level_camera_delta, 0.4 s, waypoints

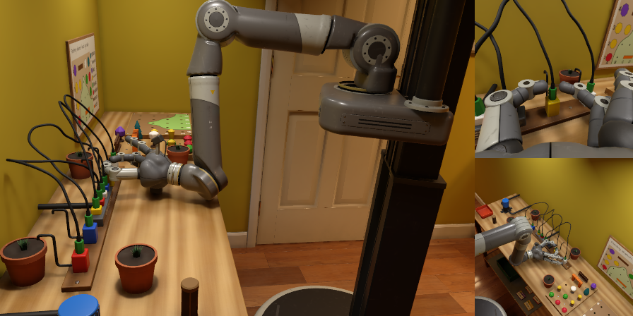R -324 400 977, -98 -6 18, 18 0 98, 19, tips 0 -23 162, 30 114 166, 0 19 165, -30 113 166. Camera 481, 2 35 94, 100 -6 0

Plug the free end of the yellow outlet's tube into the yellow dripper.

R500500500500500501544t500477503i500511491m500522504r500512491
